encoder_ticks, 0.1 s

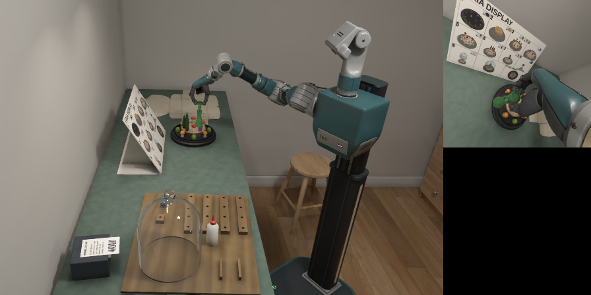R joints 124 129 -92 109 60 -87 26, 224 -644 253, 0 1 -100, 61 -79 -1, 24, tips 16 26 125, 24 65 125, 6 66 125, -10 42 57, -22 42 51. Torso joints 706. Base. Camera 1236 729 965, -57 -67 -49, -78 62 6
3454,3512,1001,3293,2729,1059,2342,24,16,26,125,24,65,125,6,66,125,-10,42,57,-22,42,51,706,0,0,2048

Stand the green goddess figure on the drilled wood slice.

3450,3498,1031,3149,2744,1103,2214,10,16,33,123,23,62,124,6,62,124,-11,43,57,-22,42,51,706,0,0,2048
